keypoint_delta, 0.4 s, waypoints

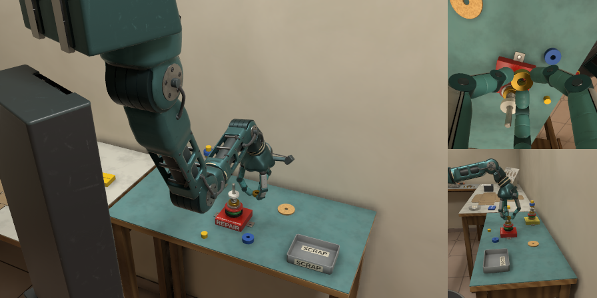R 83 816 1158, -1 100 0, -64 -1 -76, 22, tips 0 -21 152, 17 10 152, -15 9 152. Base. Camera 949, -1 50 87, 100 2 0

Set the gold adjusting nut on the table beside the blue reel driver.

R548570475493500486509500513t500520490i476483484m521488487 B500500501
